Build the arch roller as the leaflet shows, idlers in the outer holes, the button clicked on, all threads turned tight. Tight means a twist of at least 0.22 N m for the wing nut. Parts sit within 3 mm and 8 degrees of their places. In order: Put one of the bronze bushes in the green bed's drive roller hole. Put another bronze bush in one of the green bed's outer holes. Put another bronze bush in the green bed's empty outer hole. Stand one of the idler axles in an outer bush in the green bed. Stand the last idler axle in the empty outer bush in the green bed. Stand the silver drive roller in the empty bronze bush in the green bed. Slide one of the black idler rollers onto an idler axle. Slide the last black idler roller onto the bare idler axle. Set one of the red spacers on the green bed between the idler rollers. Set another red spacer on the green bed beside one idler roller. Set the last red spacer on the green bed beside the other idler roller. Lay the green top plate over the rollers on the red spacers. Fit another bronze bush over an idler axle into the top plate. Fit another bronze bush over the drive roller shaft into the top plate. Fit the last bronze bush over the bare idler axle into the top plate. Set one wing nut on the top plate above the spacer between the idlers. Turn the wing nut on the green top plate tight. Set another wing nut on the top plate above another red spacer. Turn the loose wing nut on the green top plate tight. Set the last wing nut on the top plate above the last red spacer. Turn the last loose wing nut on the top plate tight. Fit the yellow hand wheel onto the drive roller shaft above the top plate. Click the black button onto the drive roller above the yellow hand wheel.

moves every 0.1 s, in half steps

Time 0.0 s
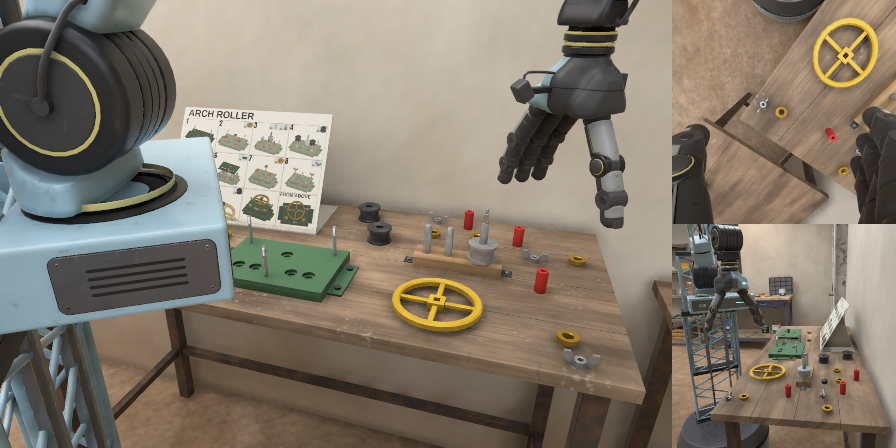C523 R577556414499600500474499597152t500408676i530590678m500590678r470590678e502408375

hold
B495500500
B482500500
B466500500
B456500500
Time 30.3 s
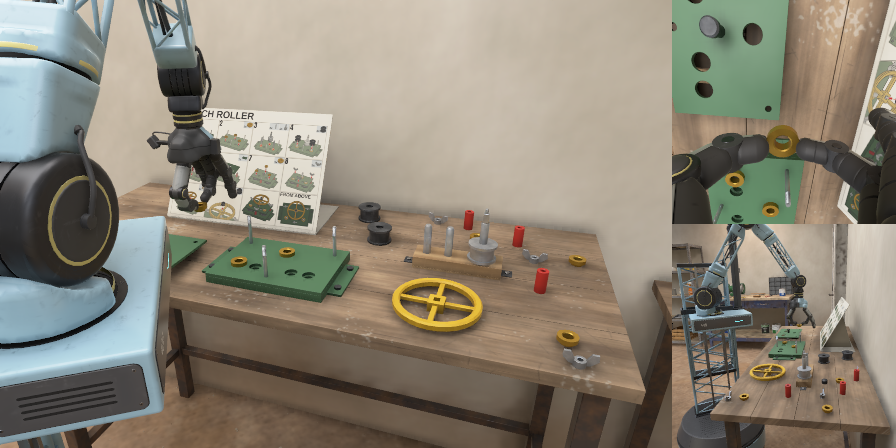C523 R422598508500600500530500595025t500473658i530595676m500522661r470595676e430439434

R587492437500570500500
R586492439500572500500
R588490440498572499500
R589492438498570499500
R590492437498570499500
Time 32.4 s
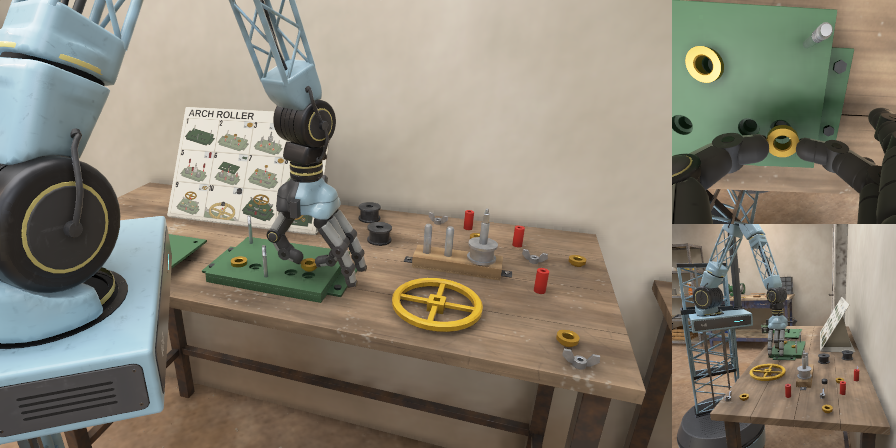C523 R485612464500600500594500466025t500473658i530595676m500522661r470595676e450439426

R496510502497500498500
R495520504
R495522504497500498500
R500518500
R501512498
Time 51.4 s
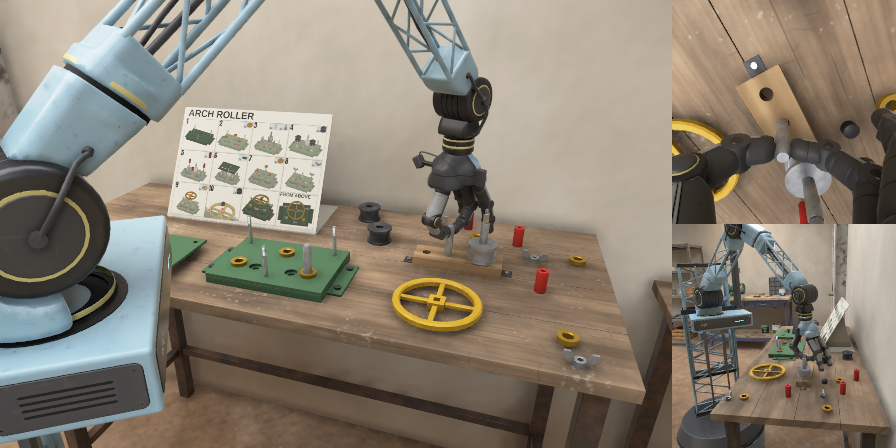C523 R557606483500600500576500565010t500481657i530598675m500514659r470595676e491460425

R497450498
R485444498
R466436499
R435436497
R405444496
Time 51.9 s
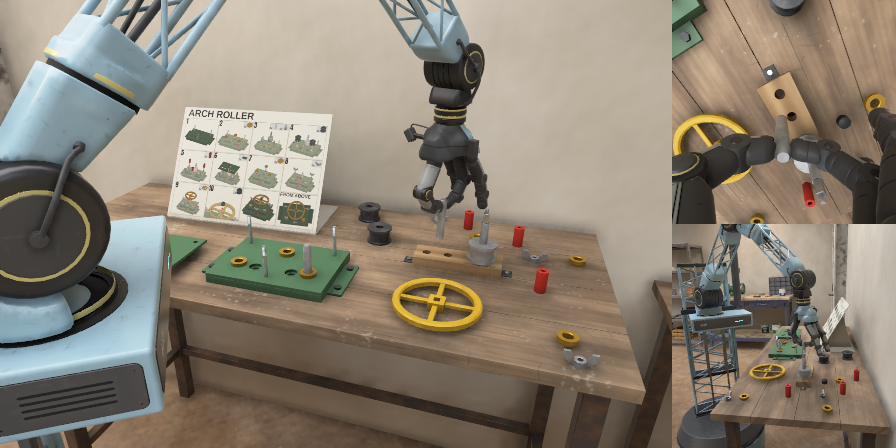C523 R550590483500600501576499565010t500481657i530596676m500515660r470595676e482450420

R382458496
R372470497497500501500
R369480495
R369488495
R368494493
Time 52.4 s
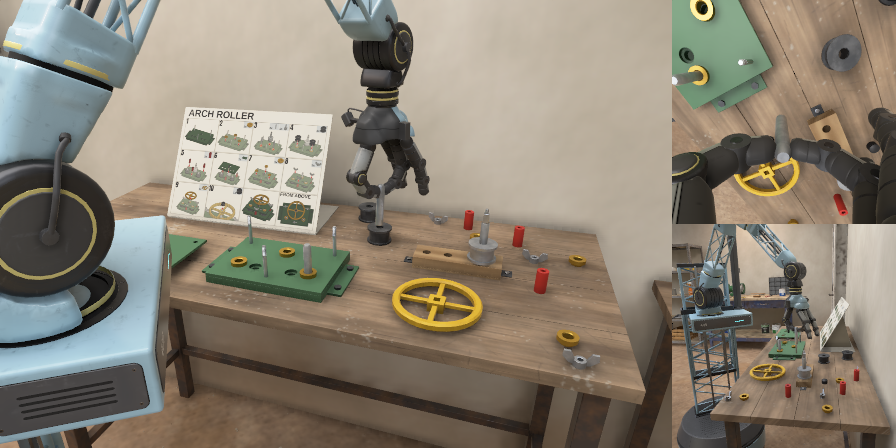C523 R517583482501600500576499565010t500481657i530595676m500515660r470595676e462437414

R367498494
R369502495
R369504495
R369506495
R369508495
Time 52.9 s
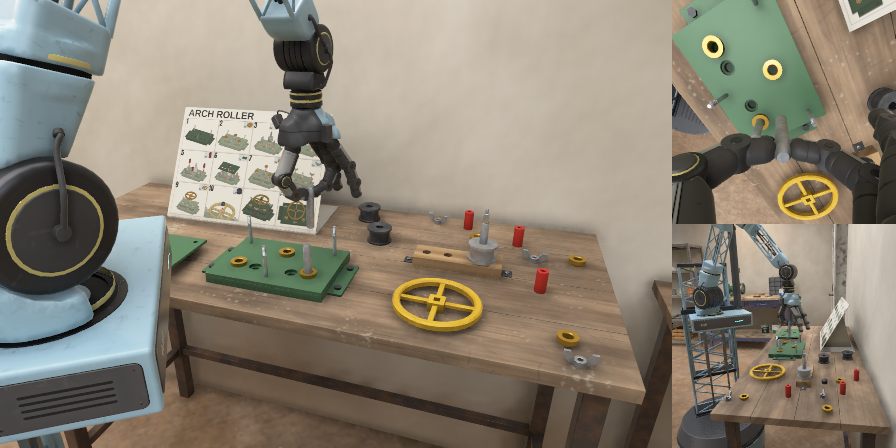C523 R482584480501600500577500564010t500481657i530595676m500515660r470595676e445430410

R371514495
R377520493
R392526495
R413532498
R441538498t500507497i500499500m500486492
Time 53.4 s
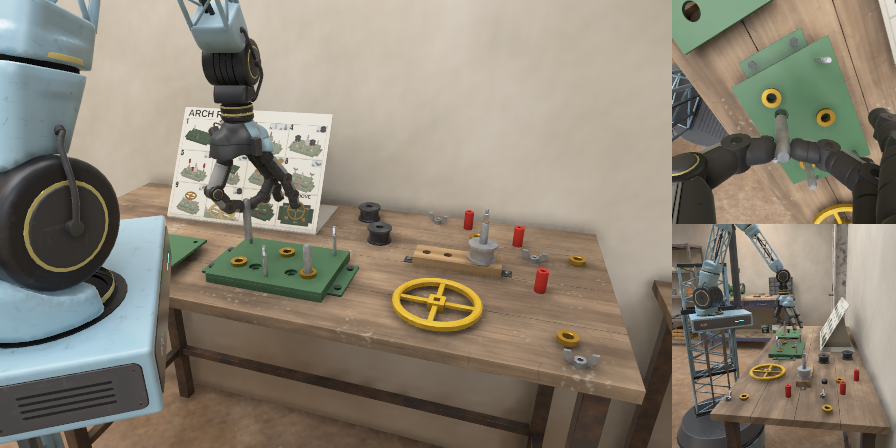C523 R452590479501600499576500564010t500481657i530595676m500515660r470595676e435429411

R466538499
R485530498502500501500e498510527
R496520500e499506518
R500510500e501504510
hold
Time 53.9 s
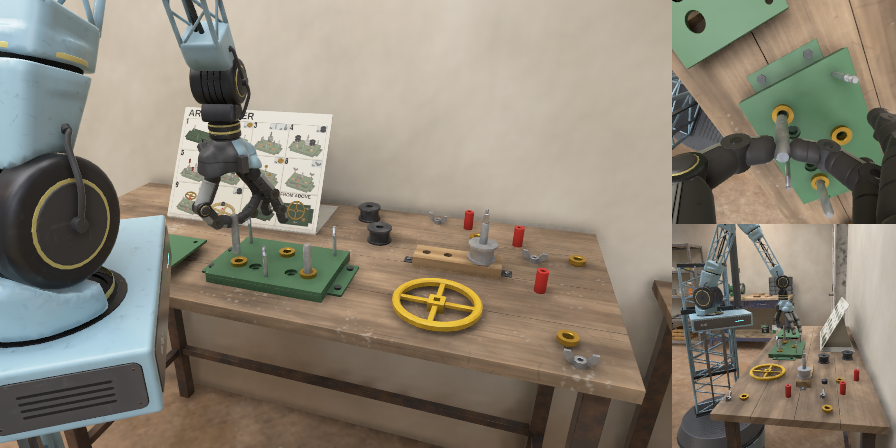C523 R447597479500600500577500564010t500481657i530594676m500514660r470595676e435431417

hold
hold
R499510497503500499500
R499518497504500498500
R499520497
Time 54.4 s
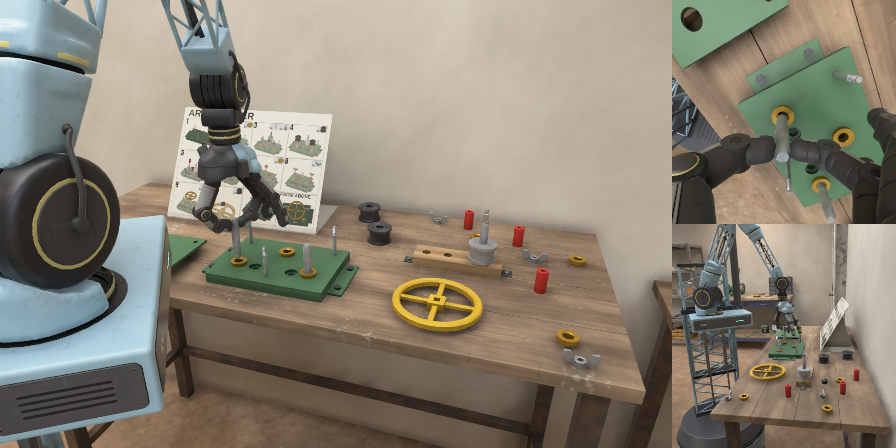C523 R447599478501600501577499564010t500481657i530594676m500514660r470595676e435431418

R500514500
R500514500
R500518500
R500524500
R500526500
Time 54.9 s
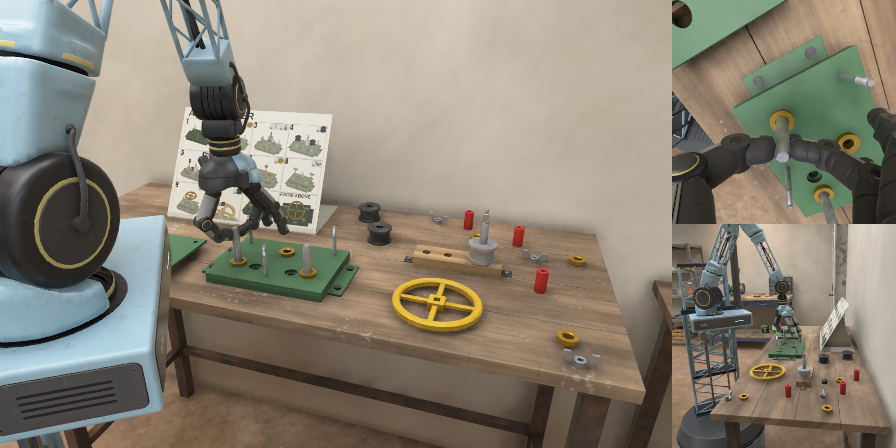C523 R447604478501600501577498564010t500481657i530594676m500514660r470595676e436433422

R500520500
R500512500
hold
hold
R498500499t500506497m500489494
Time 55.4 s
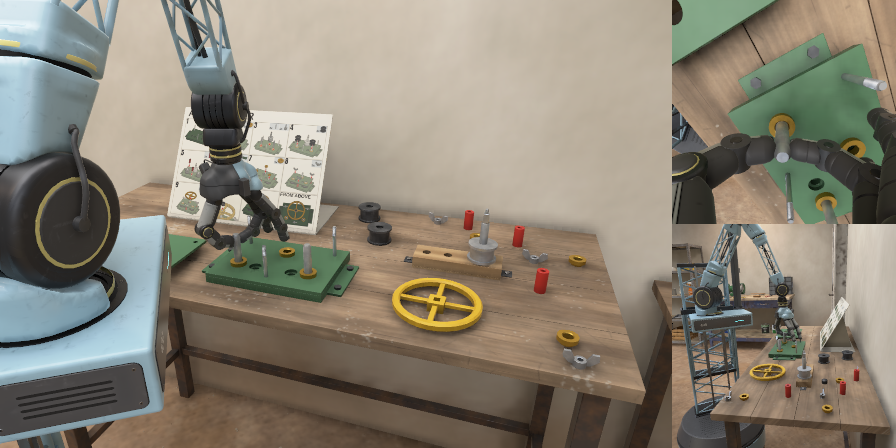C523 R447607478501600501577498564010t500481657i530594676m500514659r470595676e437435425

Rt500502499m500496498
R501500498t500499500m500500501
Rm500501500
Rt500499500
Rt500499500m500501500
Rt500497500m500503500
Rt500492501i500510495m500508500r500510495
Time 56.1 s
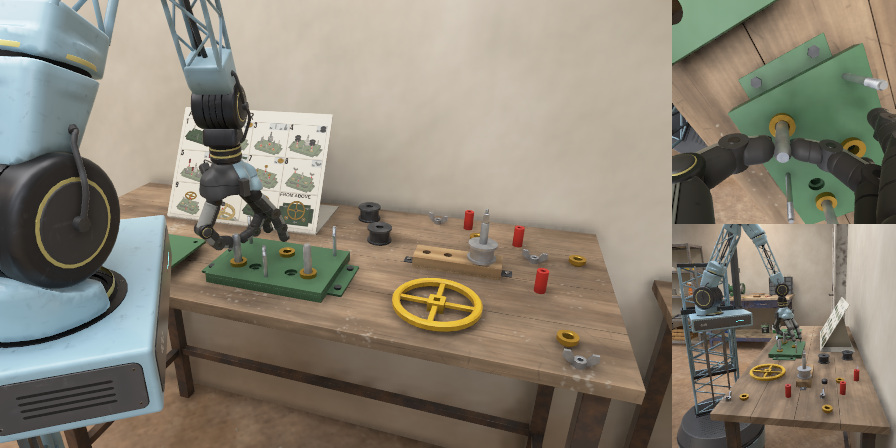C523 R447607478501600501577498564015t500479657i530594676m500517660r470595676e437435425

Rt500491500i500517491m500509499r500519489
R500500500t500495500i500517491m500506500r500520488
Rt500499500i500516489r500519487
Ri500514489r500513491
R500496500i500512491r500508494
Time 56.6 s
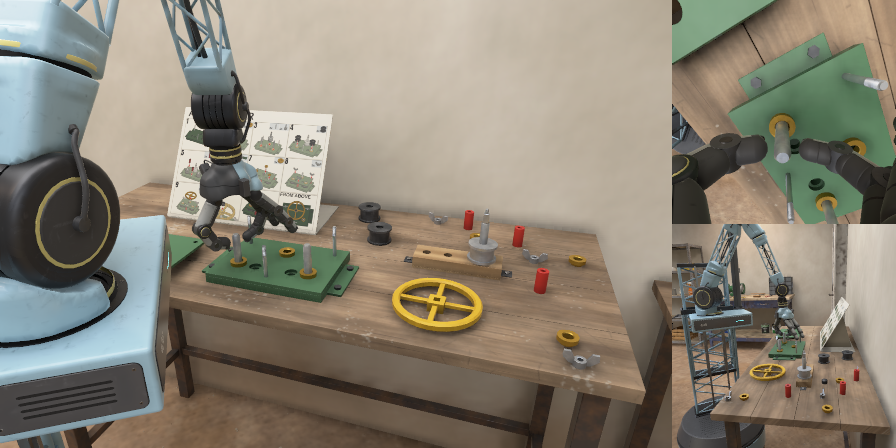C523 R447608478501600501577498564029t500472658i530616664m500525660r470620661e437435425

R500482500r500504496
R503464499t500501500i500504497
R520450498r500504496
R542448499r500503497
R579458500r500503497
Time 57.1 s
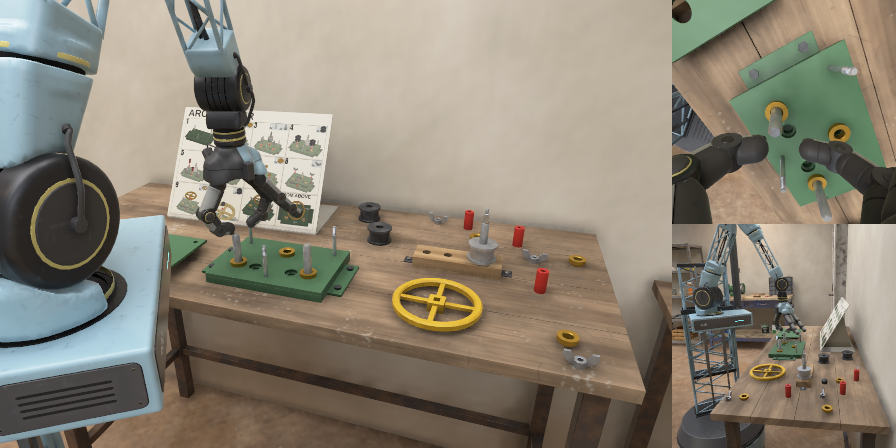C523 R451598478501600502577498564028t500473658i530625657m500525660r470620661e437431417

R609468499r500503497
R627476497r500503497
R629480496r500503497
R630480499
R631482497498500499500r500503497
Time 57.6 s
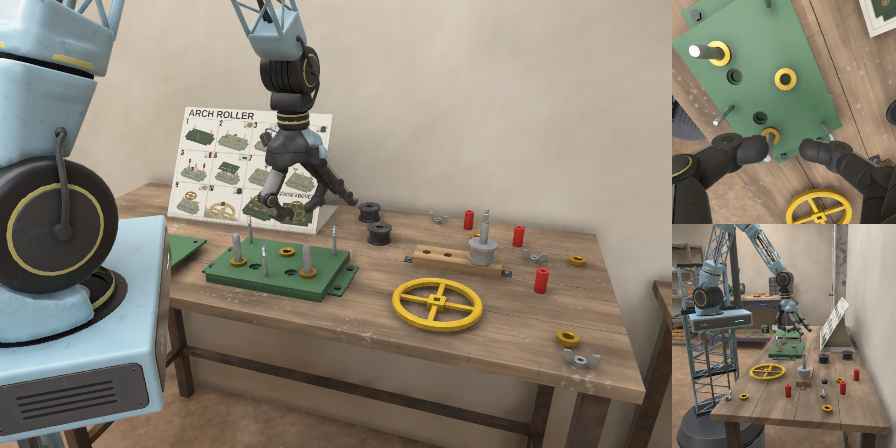C523 R483591478501600502576498564028t500473658i530625657m500525660r470617664e449432412

R631482497
R631484497r500505496
R630482499r500506495
R628484498
R630484499500500500500r500505496
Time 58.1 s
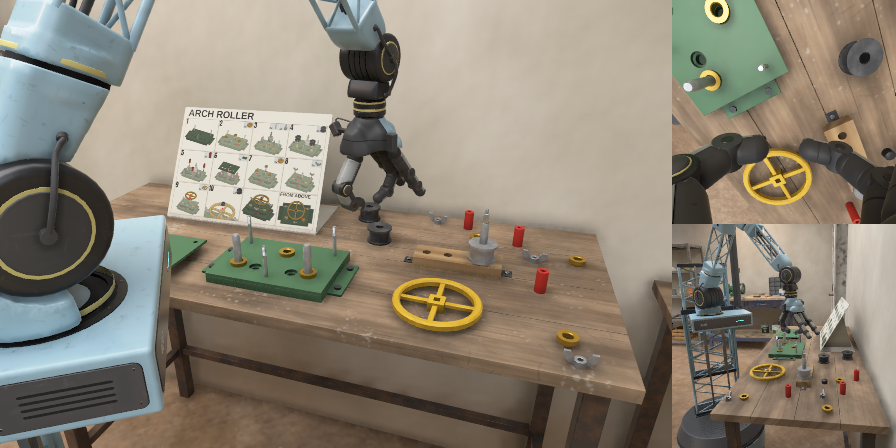C523 R517587478500600501576499565028t500473658i530625657m500525660r470619662e464437413

R631484497r500505496
R631486497r500505496
R628486498r500503497
R626488499498500499500
R619490498
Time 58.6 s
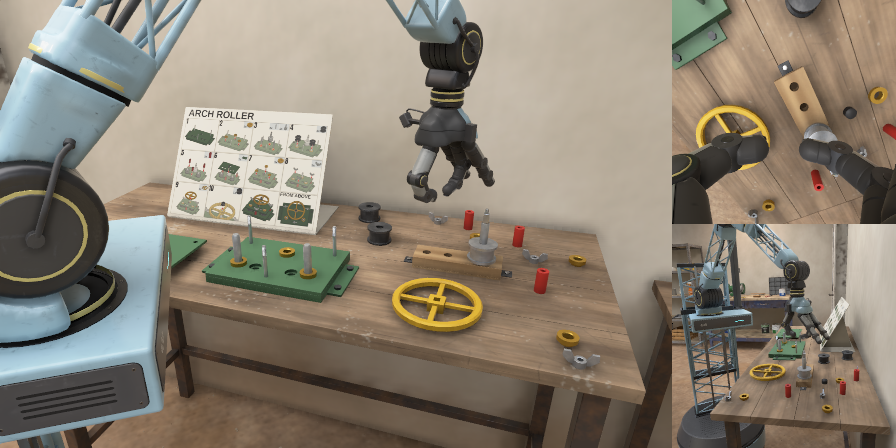C523 R552583478499600500576501565028t500473658i530625657m500525660r470623658e481447415

R603494497
R584498498
R561502498
R541506501
R521510500
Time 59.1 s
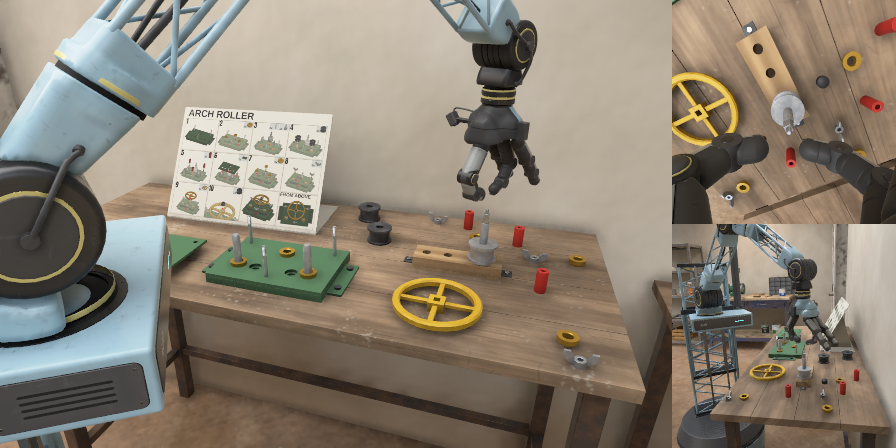C523 R572583477499600500576501565028t500473658i530625657m500525660r470624657e492456417

R507510500
R500508500
hold
hold
hold
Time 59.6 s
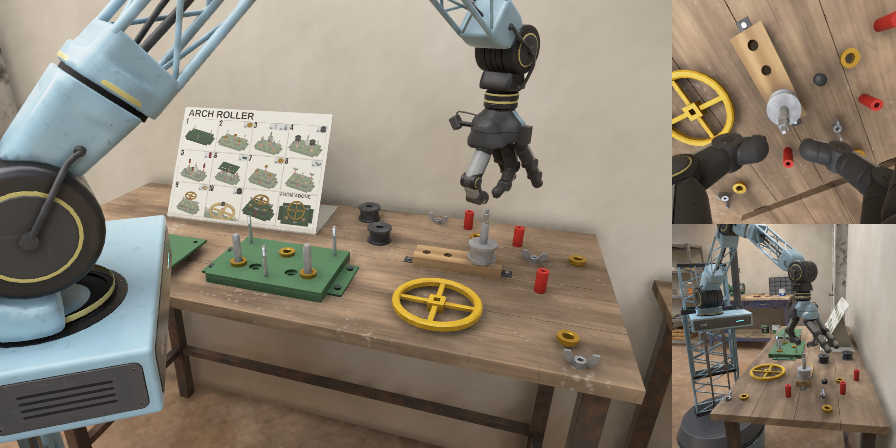C523 R573585477500600500576500565028t500473658i530625657m500525660r470624657e493457417

R497516501
R497536501
R499556502
R499562502
R499556502
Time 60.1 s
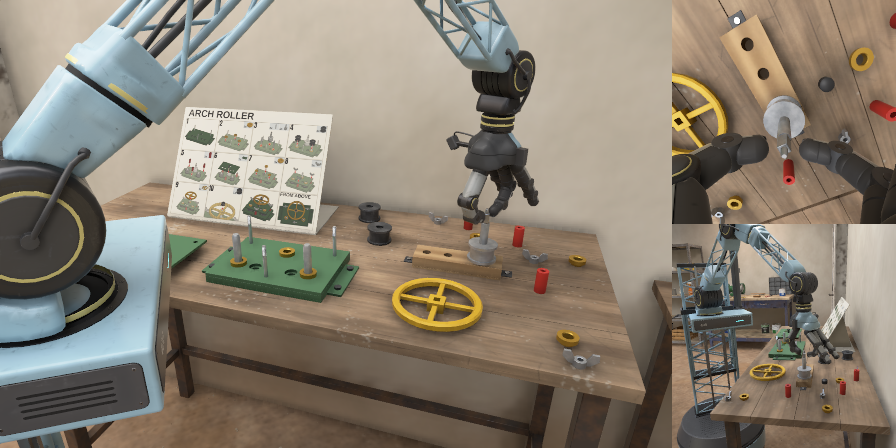C523 R573597478500600500576501565028t500473658i530625657m500525660r470624657e496461419

R500542500
R500526500
R500516500
R500508500
hold
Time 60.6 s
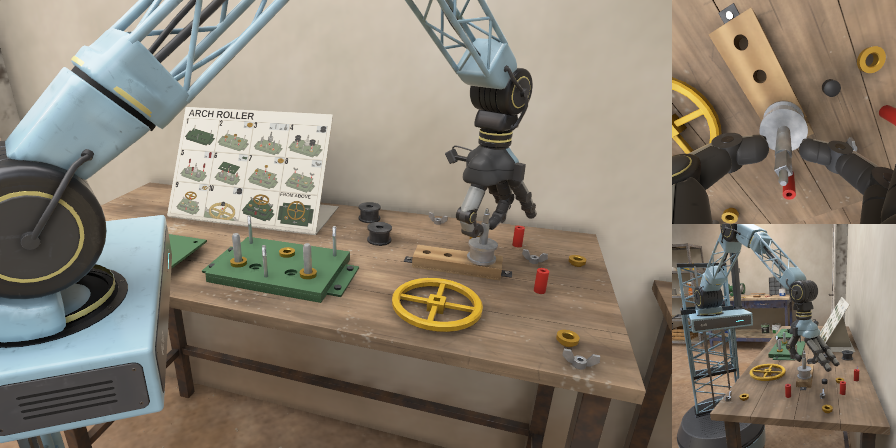C523 R573602478500600500576500565028t500473658i530625657m500525660r470624657e499464421

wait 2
Rt500503500m500497500
Rt500505500m500495500
hold
Rt500504500m500495500
Rt500503500m500495500
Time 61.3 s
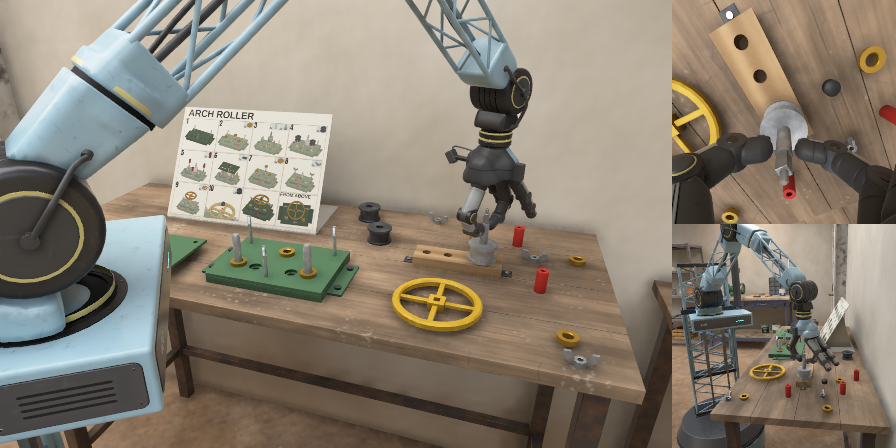C523 R573602478500600500576500565019t500478658i530625657m500520660r470624657e498464421

Rt500503500m500495500
Rt500503500m500495500
Rt500504500m500501500
Rt500501499m500496498
Rt500506496i500497503m500487493r500494505
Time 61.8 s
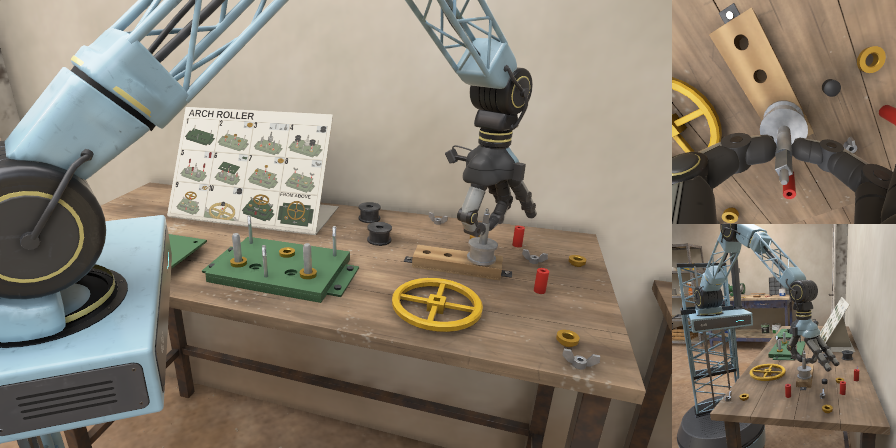C523 R573602478500600500576500565013t500481658i530625657m500517660r470624657e498464421

Rt500511493i500493506m500478487r500493506
Rt500512492i500491508m500478486r500492506
Rt500514492i500492507m500478487r500492506
Ri500492506r500492506
Ri500492506r500492505
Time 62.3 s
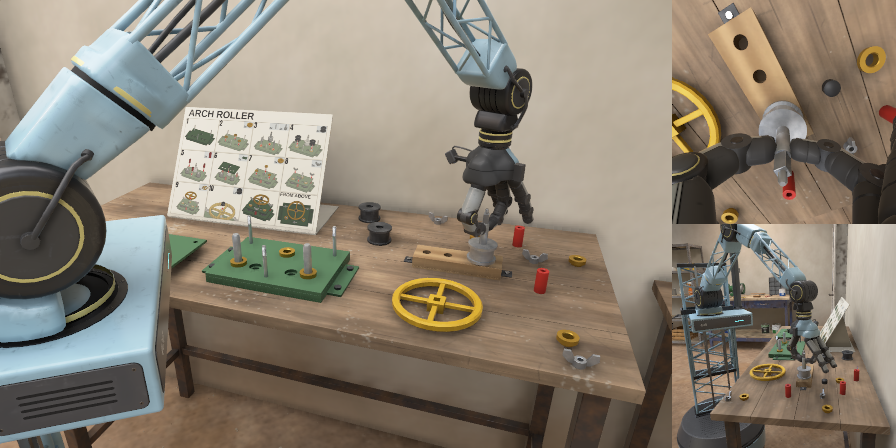C523 R573602478500600500576500565010t500481657i530613667m500514659r470612667e498464421

Ri500494504r500492505
Ri500495503r500492505
R500490500r500492505
R500474500i500496502r500492505
R498458499i500495503r500492504
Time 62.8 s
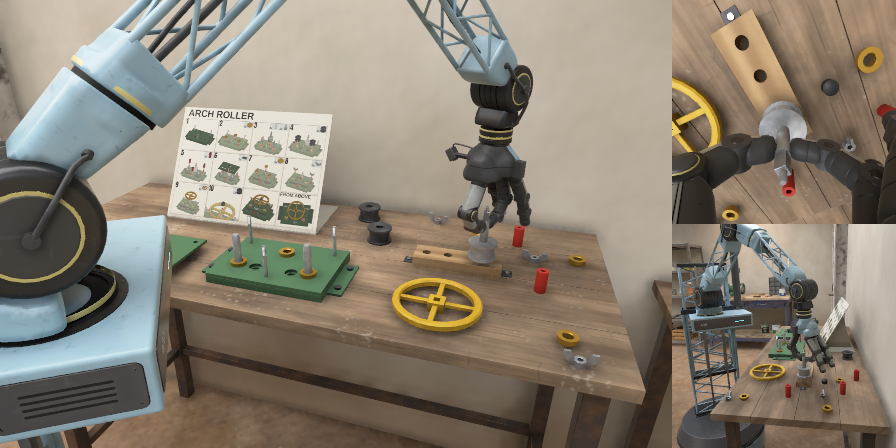C523 R573600478500600500576500565010t500481657i530606671m500514660r470600674e498464420

R496448500i500494503
R479448500
R454448503i500496502r500497501
R423446509i500496502
R400452513
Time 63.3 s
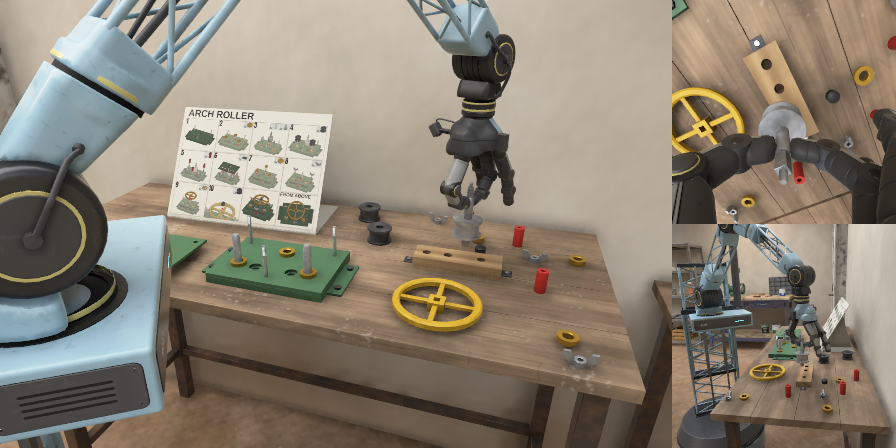C523 R561587479500600500576500565009t500482657i530599675m500514660r470595676e489454418

R384464513
R377474512
R376476511i500498501
R375476513
R375474513
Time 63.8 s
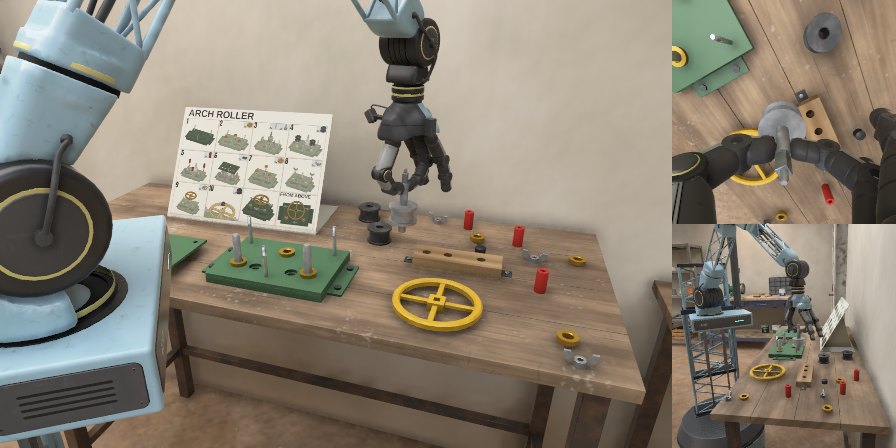C523 R529581482501600500576499565009t500482657i530596676m500514660r470594676e470441415

R375476513
R375476513
R374476515
R374478515
R373482512
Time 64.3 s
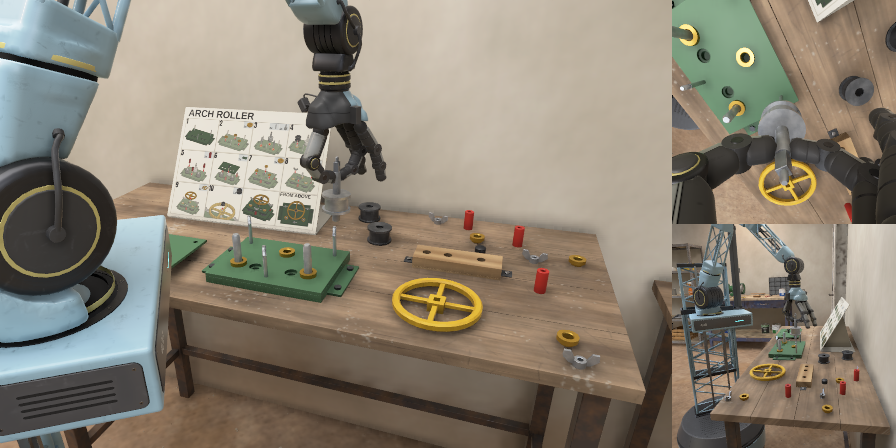C523 R495576486501600500576500565009t500482657i530596676m500514660r470594676e452432410

R380496511
R389516512
R413538510
R443552506
R470552504
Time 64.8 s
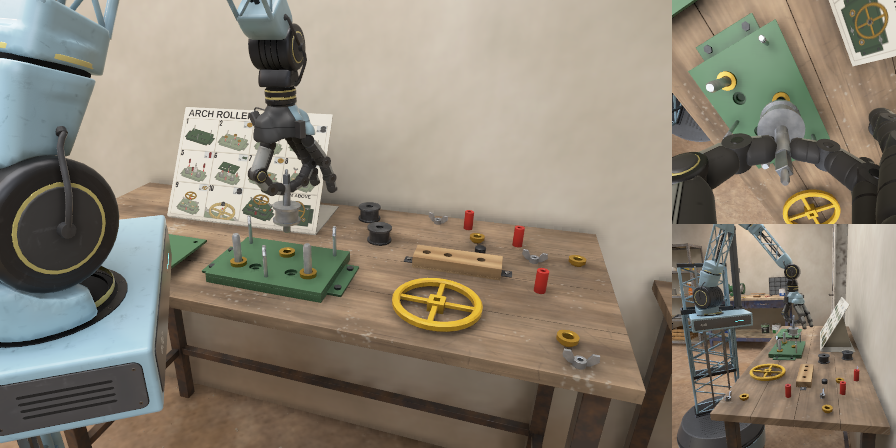C523 R473583488501600500576500565009t500482657i530596676m500514660r470594676e444431413

R488544500502502501500
R496530500
R499518497m500477485
R502506501
hold
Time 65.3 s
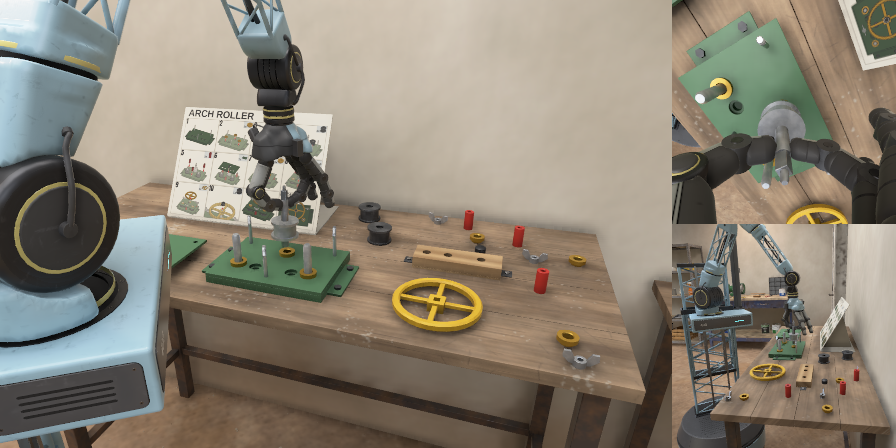C523 R472592488500600500577500564009t500482657i530596676m500514660r470594676e446434418

hold
hold
R498504499503500499500
R497510498505500496500
R497512498
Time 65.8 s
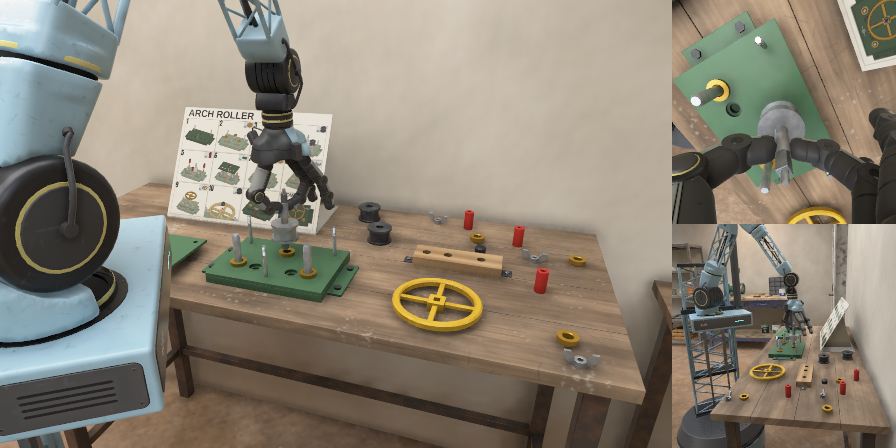C523 R471594488502600502577497564009t500482657i530596676m500514660r470594676e446434419

R498510499
R500510500501500498500
R500514500
R498518499
R500520500
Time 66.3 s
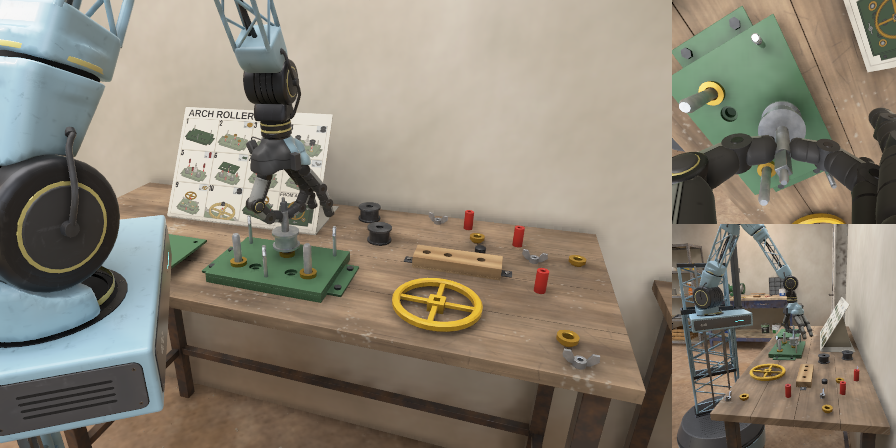C523 R471599489503600503577496564009t500482657i530596676m500514660r470594676e447435422

R500514500
R499508497
hold
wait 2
R500500500t500510495m500482489
Rt500503499m500493497
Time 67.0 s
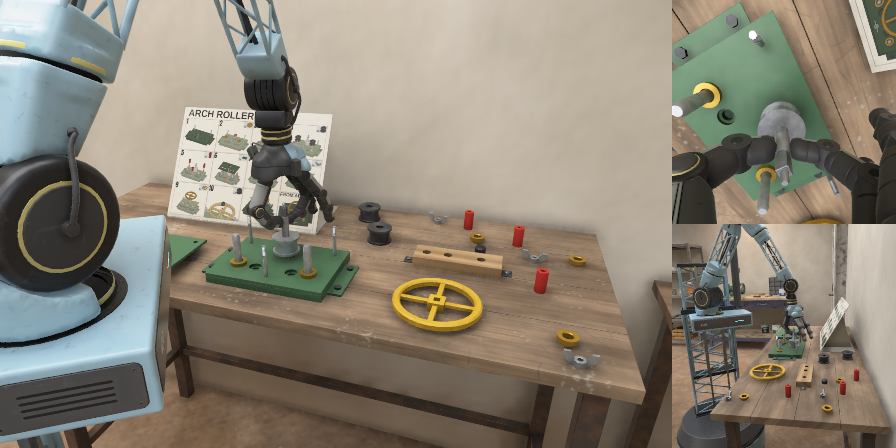C523 R471601488503600503577496564010t500481657i530596676m500514660r470594676e448437424

Rt500499500m500499500
Rm500501500
Rt500499500
Rm500500499
Rt500497499m500502499
Rt500493500i500510495m500508499r500510495
Rt500490501i500517490m500510499r500519489
Rt500494500i500517490m500507500r500520489
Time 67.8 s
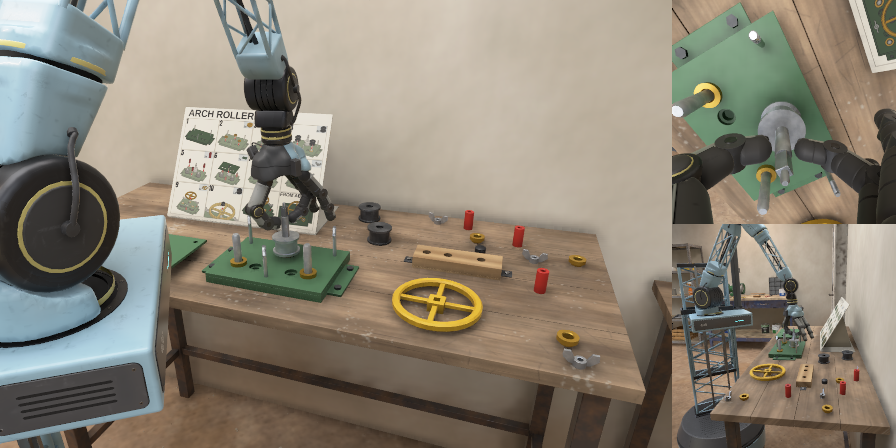C523 R471601488503600503577496564024t500475658i530604672m500522660r470602672e448437424

Rt500498500i500514490r500519487
Rt500501500i500513490m500500501r500512491
R500496500i500511491r500509493
R500482500m500499500
R501464498
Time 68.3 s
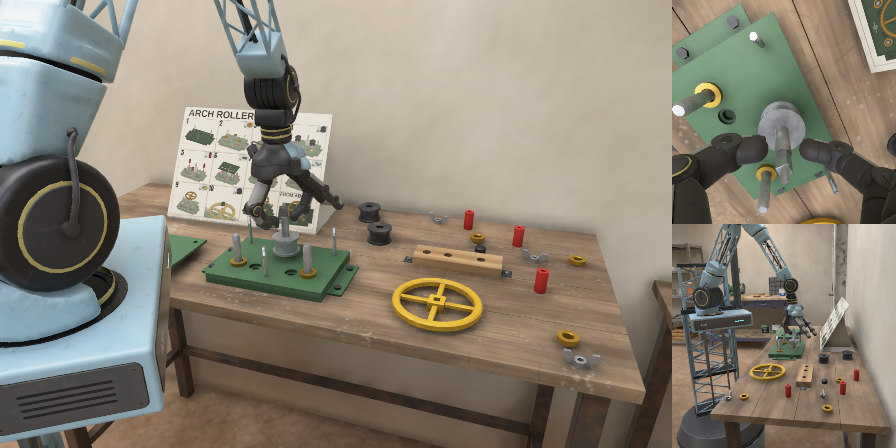C523 R471600489503600503577496564029t500473658i530623658m500525660r470624658e447436423

R499446497r500501499
R498436499i500501499
R500442500
R500456500
R501472498
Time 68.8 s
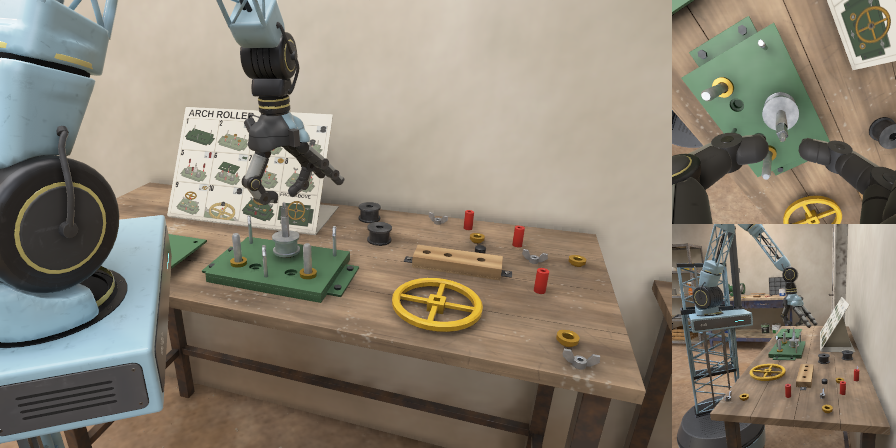C523 R471586488503600503577496564028t500473658i530625657m500525660r470625657e443431413

R501484498
R500492500
hold
hold
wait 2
Rt500493508m500508507
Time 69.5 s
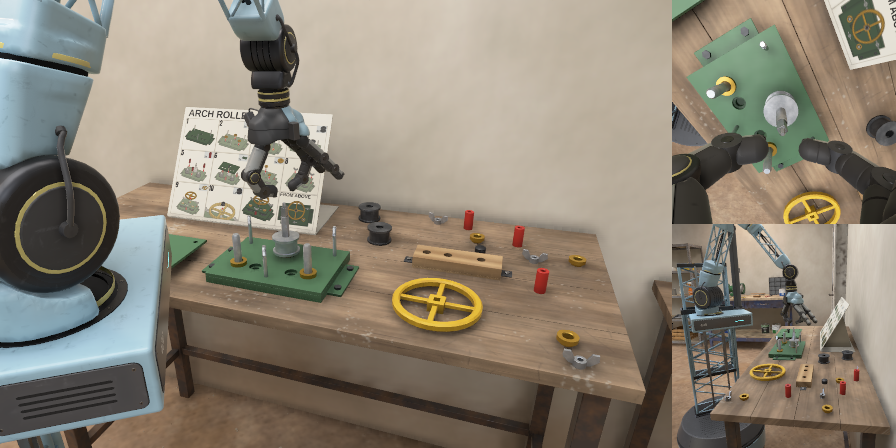C523 R471584488503600503577496564028t500473658i530625657m500525660r470625657e442430412

Rt500474519m500528518
Rt500450520m500551519
Rt500445511m500556510
hold
Rm500519497
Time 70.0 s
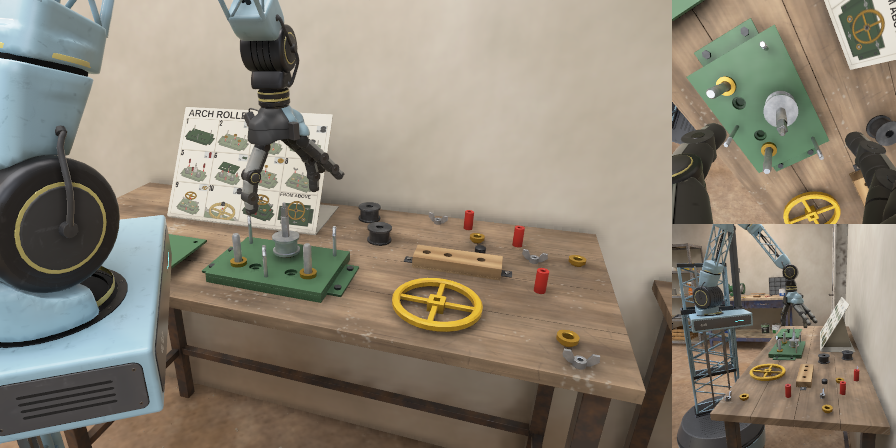C523 R471584488503600503577496564142t500419679i530625657m500584680r470625657e442430412

Rt500489497
hold
R503498499t500499499m500498500
R513490505t500504499m500495500
R525482512t500508500m500491500
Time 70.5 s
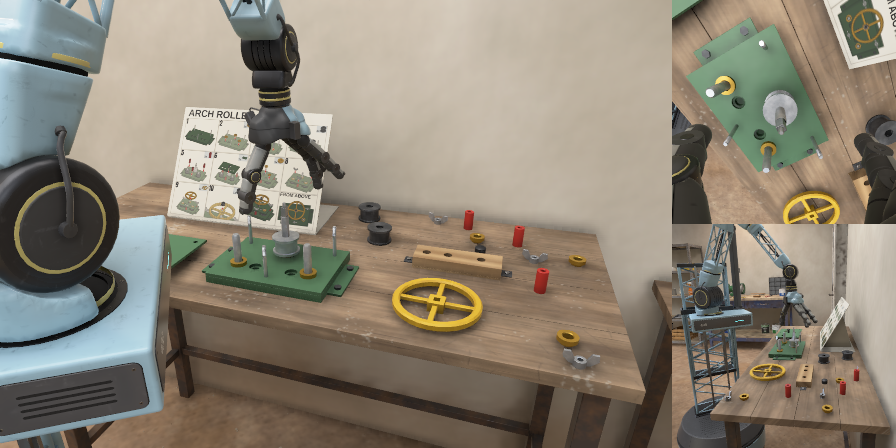C523 R472583489503600503577496564152t500411676i530625657m500587678r470625657e442430412

R549482524499498502500t500510500m500490500
R569490533t500511500m500490500
R591498546499496502500t500509500m500490500
R603502553t500507500m500489500
R611504555500496500500t500506500m500489500
